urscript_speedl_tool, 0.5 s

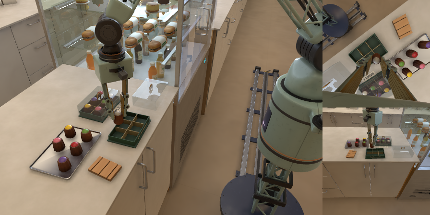R -171 633 797, -2 100 -1, -89 -2 -45, 36. Base. Camera 748, 0 61 79, 100 -1 0

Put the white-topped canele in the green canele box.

speedl(in_tool([-0.021, -0.177, 0.011, 0.00, 0.00, 0.00]), a=5)
rq_move(203)
set_base([0.000, 0.000, 0.000])
